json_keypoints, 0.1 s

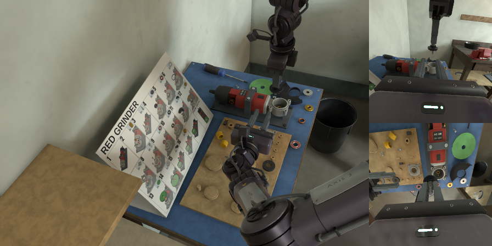R 410 -159 192, 0 0 -100, 0 -100 0, 13. L 419 -44 152, -1 -100 0, -100 1 0, 25. Base. Camera 268 613 898, 36 -55 -75, -90 -43 -12
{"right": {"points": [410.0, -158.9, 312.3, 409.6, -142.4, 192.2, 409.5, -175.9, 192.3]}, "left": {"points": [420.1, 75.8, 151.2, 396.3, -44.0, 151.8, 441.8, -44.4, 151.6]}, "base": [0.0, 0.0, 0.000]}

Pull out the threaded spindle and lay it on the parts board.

{"right": {"points": [420.0, -134.4, 314.4, 419.7, -124.7, 194.4, 419.7, -144.7, 194.5]}, "left": {"points": [422.2, 50.7, 143.8, 398.9, -69.2, 143.8, 444.4, -69.4, 143.7]}, "base": [0.1, 0.0, 0.000]}
